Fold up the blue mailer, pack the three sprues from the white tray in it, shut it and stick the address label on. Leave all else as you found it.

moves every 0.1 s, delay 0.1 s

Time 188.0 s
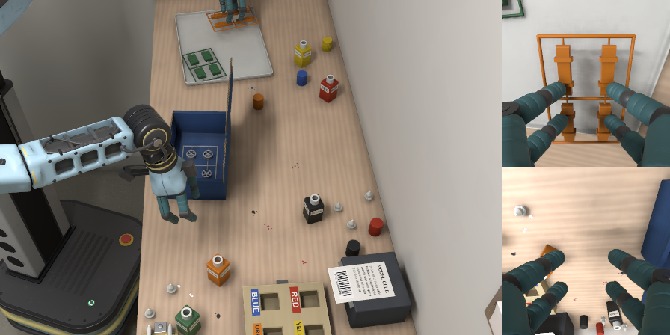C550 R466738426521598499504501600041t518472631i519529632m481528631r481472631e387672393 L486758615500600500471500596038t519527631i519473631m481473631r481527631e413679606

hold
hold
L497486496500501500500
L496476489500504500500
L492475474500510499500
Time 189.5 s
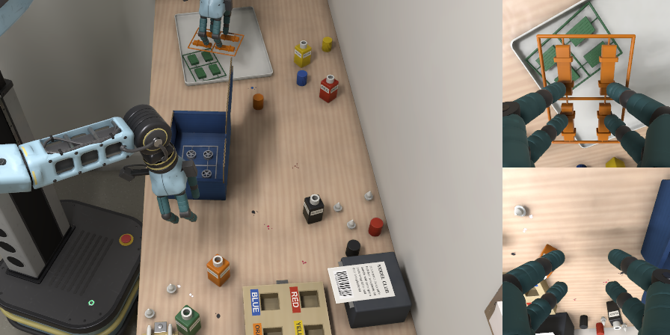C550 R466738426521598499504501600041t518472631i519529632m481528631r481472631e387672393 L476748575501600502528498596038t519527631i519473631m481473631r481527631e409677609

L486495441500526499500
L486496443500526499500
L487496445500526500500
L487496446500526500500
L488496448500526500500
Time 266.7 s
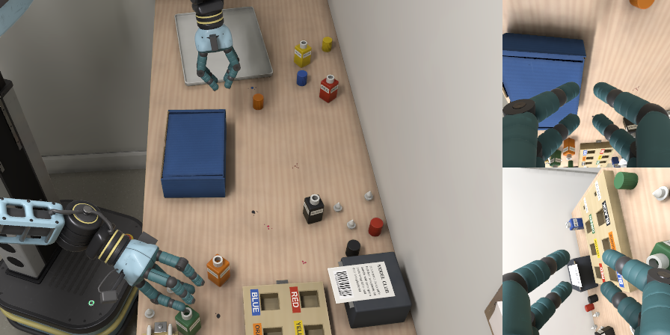C550 R471735376583543465461590517030t519477631i519523631m481523631r481477631e364668381 L481731510514595471599488510012t519514631i519486631m481486631r481515631e433677592

L491496494508519485500
L491496493508519484500
L491497494508519484500
L491497494508518484500
L490497494508518485500
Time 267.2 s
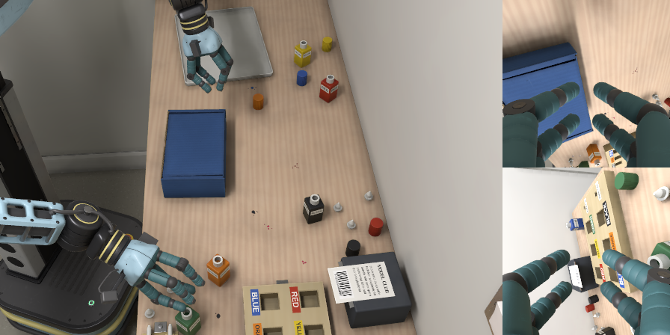C550 R471735376583543465461590517030t519477631i519523631m481523631r481477631e364668381 L478730508528593476593467482012t519514631i519486631m481486631r481515631e434676592

L490497494508519485500
L491497494507518485500
L494498496505513489500
hold
hold
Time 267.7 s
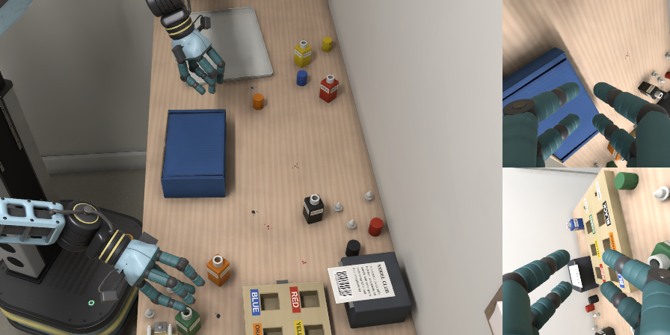C550 R471735376583543465461590517030t519477631i519523631m481523631r481477631e364668381 L475729505540589477578454458012t519514631i519486631m481486631r481515631e434676592

hold
L499499501
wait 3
R499499501
R500498502 L499500502
hold
hold
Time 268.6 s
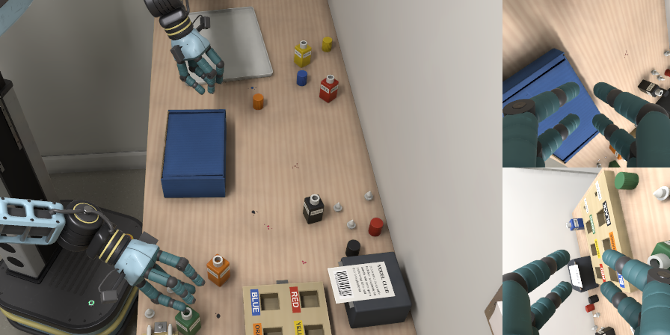C550 R471735376583543465461590517030t519477631i519523631m481523631r481477631e364668381 L475729506541588477577453457012t519514631i519486631m481486631r481515631e434676592

hold
hold
B500497503
B501490512
B502479526
B503467539
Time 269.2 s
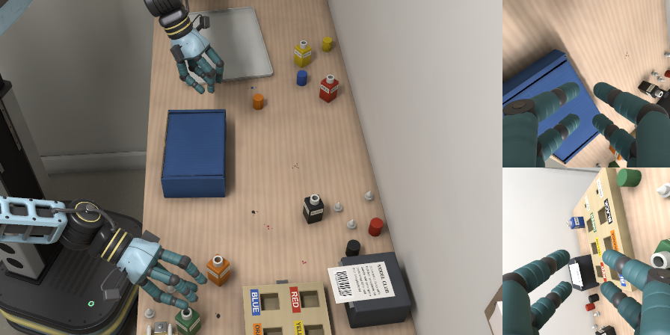C550 R473734377584542466461591516030t519477631i519523631m481523631r481477631e366668379 L475729507541588478578453458012t519514631i519486631m481486631r481515631e432676592

R498501496500500500500 B504457550
B505450559
B506445565
B507442569
B507442570
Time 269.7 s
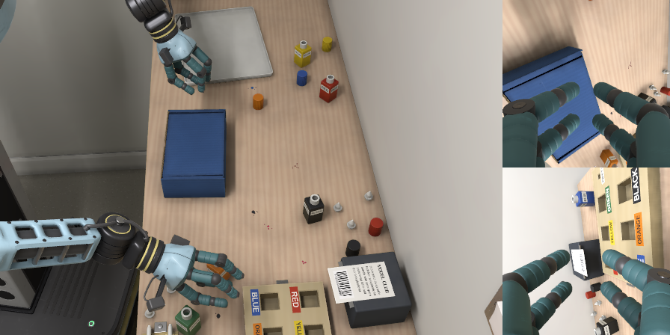C550 R491735379589542483458591508030t519477631i519523631m481523631r481477631e386668361 L468729506545588486585453474012t519514631i519486631m481486631r481515631e409676582

R500500501 B507444568
B506447563
L499499501 B505453556
B504461547
B503471535
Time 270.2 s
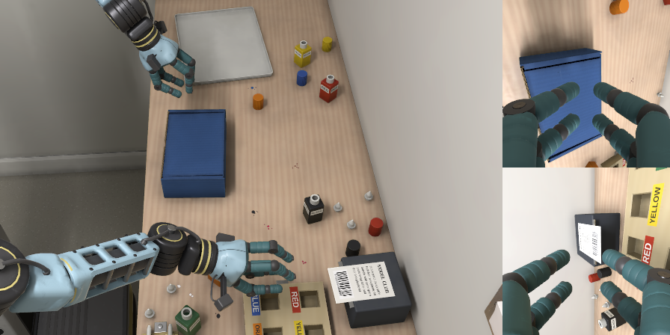C550 R514735387590543505457590498030t519477631i519523631m481523631r481477631e416668344 L460729504546589498588453496012t519514631i519486631m481486631r481515631e384676564

B502482522
B501493509
hold
hold
hold
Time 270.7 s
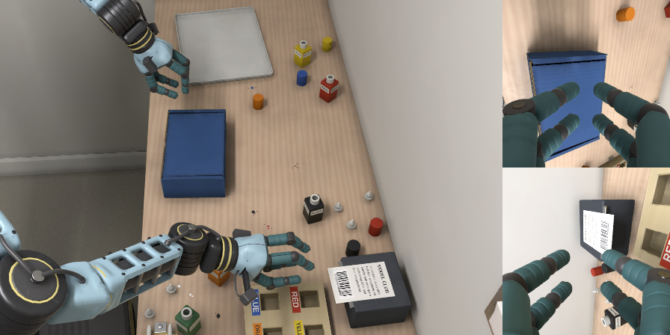C550 R520735391590543512458590494030t519477631i519523631m481523631r481477631e426668340 L458729504547589501588453503012t519514631i519486631m481486631r481515631e377676558

hold
hold
hold
hold
hold
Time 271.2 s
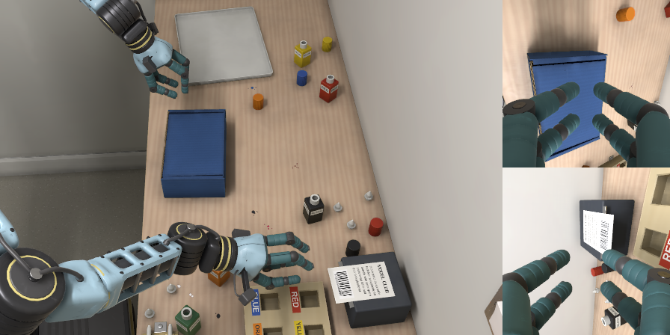C550 R520735391590543512458590494030t519477631i519523631m481523631r481477631e426668340 L458729504547589501588453502012t519514631i519486631m481486631r481515631e378676557

R506516499
R514533497
R519545495500501500500
R520545495
R518536497
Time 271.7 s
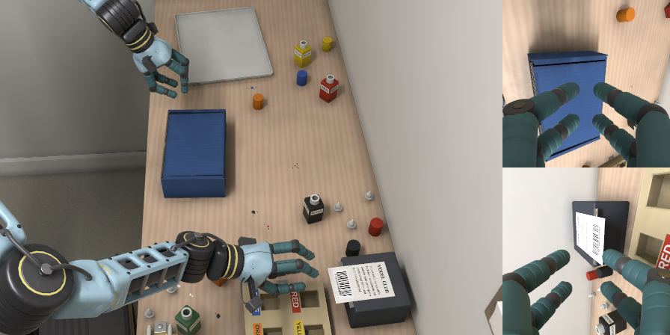C550 R523741390590542512458591494030t519477631i519523631m481523631r481477631e427673345 L458729504547588501588453503012t519514631i519486631m481486631r481515631e378676557

R517526499
R519516501
R523509502
R524504503
R523501503
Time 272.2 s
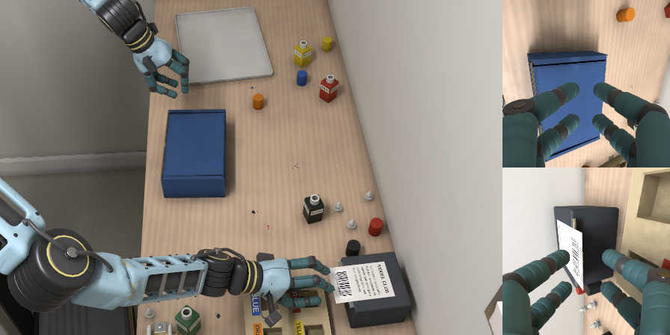C550 R532753390590542511458591495030t519477631i519523631m481523631r481477631e430681357 L458729504547588501588453503012t519514631i519486631m481486631r481515631e378676558

R516500502
hold
hold
hold
hold
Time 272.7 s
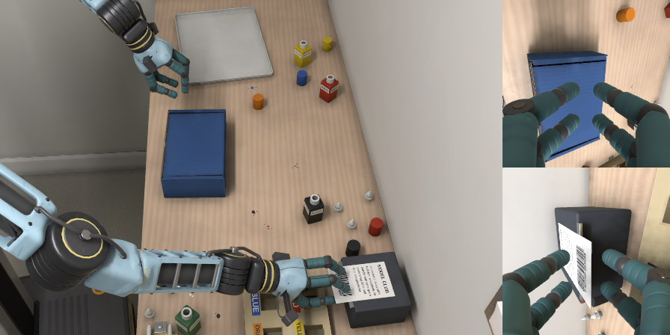C550 R539754390590542511458591495030t519477631i519523631m481523631r481477631e433682364 L458729504547588501588453503012t519514631i519486631m481486631r481515631e378676558

hold
R499498500t500505500i500495500m500495500r500505500
R499497500
R499496500t500506500i500495500r500505500
R499496500t500506500i500495500m500495500r500505500
R499496500t500506500i500495500m500495500r500505500
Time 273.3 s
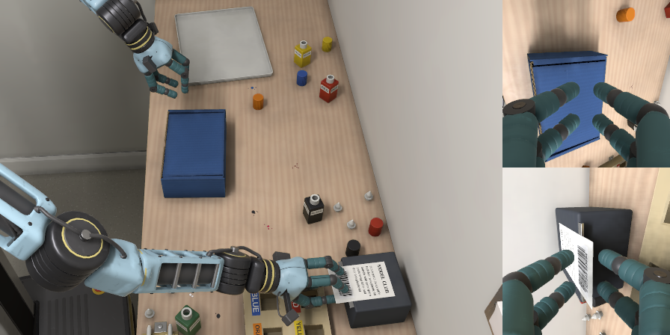C550 R539754390590542511458591495021t519482631i519519631m481519631r481481631e433682364 L458729504547588501588453503012t519514631i519486631m481486631r481515631e378676558

R499496500t500506500i500495500m500495500r500505500
R500496500t500506500i500495500m500495500r500505500
R500496500t500506500i500495500m500495500r500505500
R499496500t500506500i500495500m500495500r500505500
R499496500t500505500i500495500m500495500r500505500
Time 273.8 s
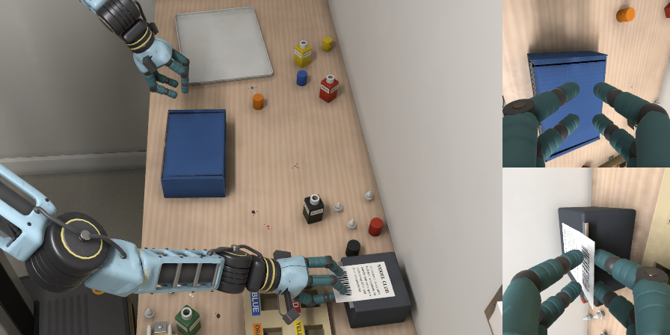C550 R539752390590542511458591495005t519491631i519512631m481512631r481488631e433681364 L458729504547588501588453503012t519514631i519486631m481486631r481515631e378676558

R499496500i500495500m500495500r500505500
Rt500501500i500495500m500495500r500505500
R499497500t500504498i500496498m500497498r500504498
Rt500508496i500491495m500491495r500509495
Rt500512494i500486492m500486492r500514492
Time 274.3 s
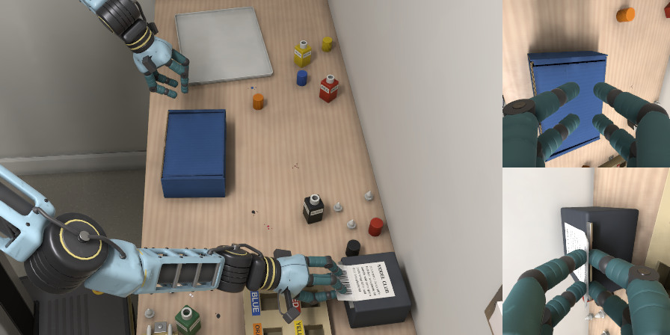C550 R539751390590542511458591495000t519494632i519508632m481508632r481493632e433681363 L458729504547588501588453503012t519514631i519486631m481486631r481515631e378676558

Rt500512494i500485492m500485492
Rm500486493
hold
R498497500
R496488500
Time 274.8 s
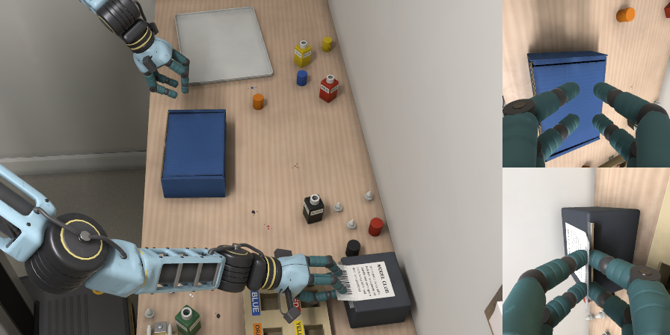C550 R540751390590542511458591495000t519496631i519507631m481506630r481495630e433681363 L458729504547588501588453503012t519514631i519486631m481486631r481515631e378676558

R492476499
R486465499
R480458498
R474454497
R472453497
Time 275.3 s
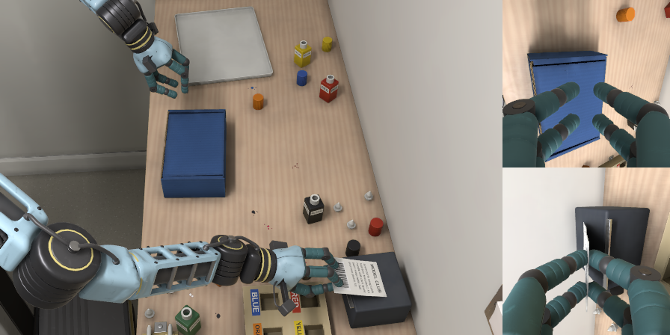C550 R536742390590542511458591495000t519496631i519507631m481506630r481495630e433674353 L458729504547588501588453503012t519514631i519486631m481486631r481515631e378676558

R478464498
R486479499
hold
hold
hold
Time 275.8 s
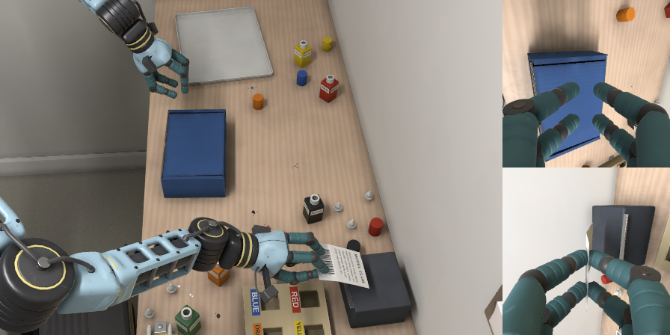C550 R529730389590543511458590495000t519496631i519507631m481506630r481495630e429666342 L458729504547588501588453503012t519514631i519486631m481486631r481515631e378676557

hold
R487498513500492499500
R475498526500484499500
R466497536500478500500
R463497540500476500500
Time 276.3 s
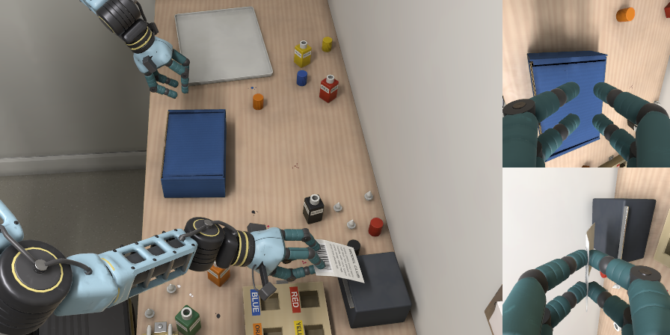C550 R526730392589542517459591492000t519496631i519507631m481506630r481495630e428666341 L458729504547588501588453503012t519514631i519486631m481486631r481515631e378676558

R462497541500475500500
R462497542500474500500
R462497542500474500500
R462497542500474500500
R462498542500474500500
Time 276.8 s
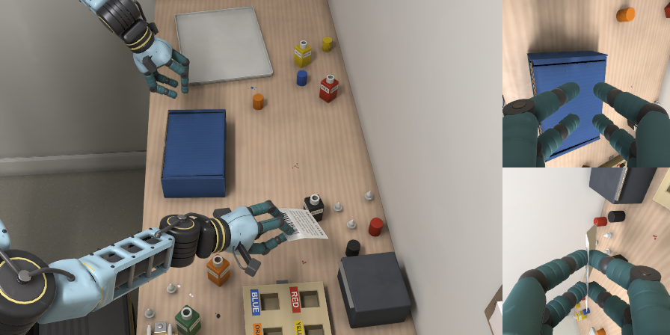C550 R512729409579542545463591479000t519496631i519507631m481506630r481495630e424665337 L458729504547589501588453503012t519514631i519486631m481486631r481515631e378676557

R462498543500474500500
R462499543500474500500
R462499543500473500500
R462501542500474500500
R463501542500474500500
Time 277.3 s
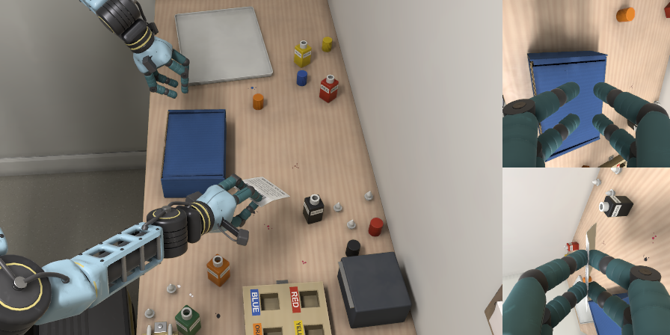C550 R496729427558542569473591467000t519496631i519507631m481506630r481495630e422667337 L458729504547588501588453503012t519514631i519486631m481486631r481515631e378676557

R463501543500474500500e497524513
R463501543500474500500e500523516
R463502542500474500500e503521518
R463502542500475500500e507518521
R463503543500475500500e511516524
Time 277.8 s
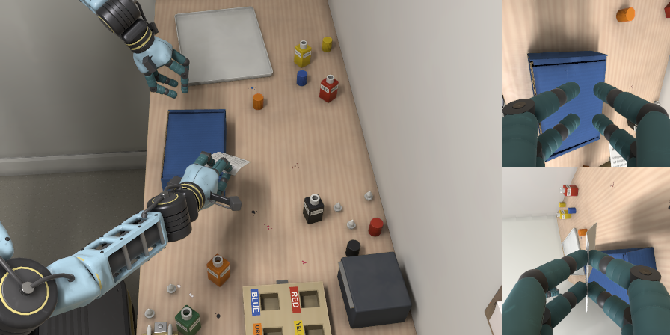C550 R481729444530543585486590459000t519496631i519507631m481506630r481495630e422675342 L458729504547588501588453503012t519514631i519486631m481486631r481515631e378676557

R464503544500476500500e513515528
R470505546500479500500e516514532
R477507547500484500500
R485510546500490500500
R491512542
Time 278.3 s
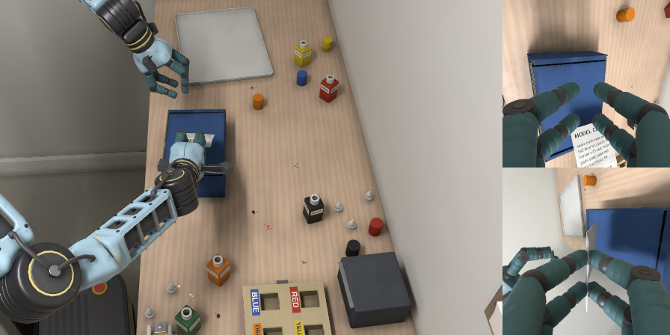C550 R468731462503543590499590457000t519496631i519507631m481506630r481495630e427681353 L458729504547588501588453503012t519514631i519486631m481486631r481515631e378676557

R495515533499498500500
R497518525498500500500 L500502498
R498521517496500500500 L508513492
R499521511495500500500 L517525484
R500520505493500500500 L524534479500501499500
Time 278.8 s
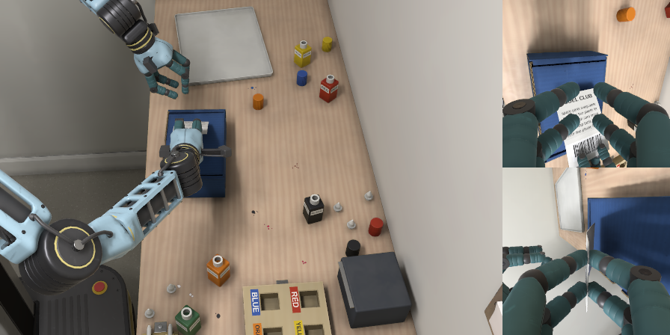C550 R466738476498544590501590456000t519496631i519507631m481506630r481495630e430686365 L458730504547588501588453503012t519514631i519486631m481486631r481515631e378677557

R500518500490500500500 L526536478
R500516496488500499500 L521532480
R499515495487500499500 L514527484
R499515494487500499500 L507523489
R499514494487500500500 L502520492
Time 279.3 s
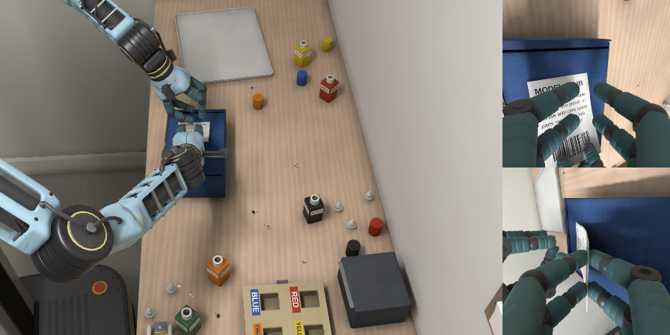C550 R466746476498555583501583445000t519496631i519507631m481506630r481495630e434683369 L468743496547588501588453502012t519514631i519486631m481486631r481515631e386684547

R500510496 L500517495
L499515497
Ri500485492r500511494 L499513499
R499500499 L499511499
L499507499
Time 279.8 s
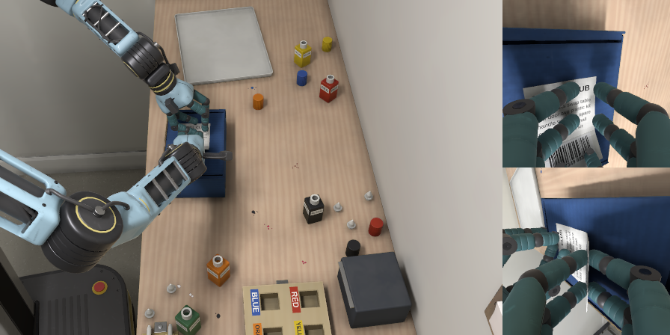C550 R466750475498564577501577436000t519496631i519507631m481506630r481495630e437680371 L468750494547588501588453502012t519514631i519486631m481486631r481515631e386687544

Li500499500
Li500497501m500497501
Lm500496502
Li500495502m500495502
hold
